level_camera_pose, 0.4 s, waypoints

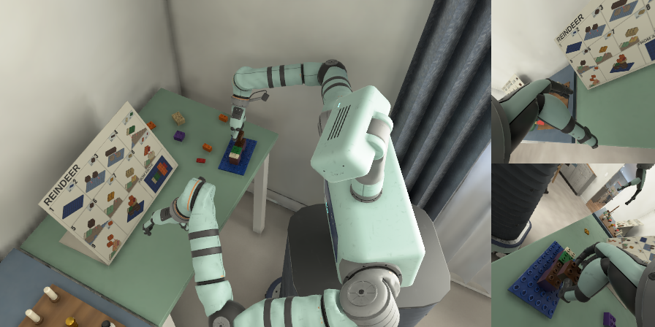R -29 1227 1005, -1 100 0, -35 -1 -94, 16, tips 14 19 91, 14 58 92, 5 37 53. L -209 1073 559, 0 100 0, 100 0 5, 81, tips 13 10 103, 18 -89 104, 3 -89 105. Base. Camera 1303, 0 81 58, 100 0 0
R493807501499600500465499406016t500500500i500500500m500500500 L448768390500600500600500505081t500500500i500500500m500500500 B500500500

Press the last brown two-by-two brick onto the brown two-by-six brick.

R495810501500600500469500405001t500511496i502488495
